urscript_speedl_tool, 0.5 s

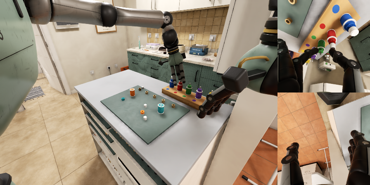R 183 177 160, 0 100 0, -44 0 90, 126, tips 0 -75 145, 23 74 147, 0 74 147, -23 74 147. L 229 290 674, 32 94 -13, 32 2 95, 25, tips 0 22 145, 23 -96 135, 0 -21 147, -23 -102 129. Base. Camera 422, -3 49 87, 100 5 0

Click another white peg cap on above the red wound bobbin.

speedl(in_tool([0.001, 0.000, 0.000, 0.00, 0.00, 0.00]), a=5) # right
rq_move(0) # right
set_thumb([0.000, 0.000, 0.000]) # right
set_index([0.000, 0.000, 0.000]) # right
set_middle([0.000, 0.000, 0.000]) # right
set_ring([0.000, 0.000, 0.000]) # right
speedl(in_tool([0.000, 0.000, 0.001, 0.00, 0.00, 0.00]), a=5) # left
rq_move(202) # left
set_thumb([0.000, 0.000, 0.000]) # left
set_index([0.000, 0.000, 0.000]) # left
set_middle([0.000, 0.000, 0.000]) # left
set_ring([0.000, 0.000, 0.000]) # left
set_base([0.000, 0.000, 0.000])
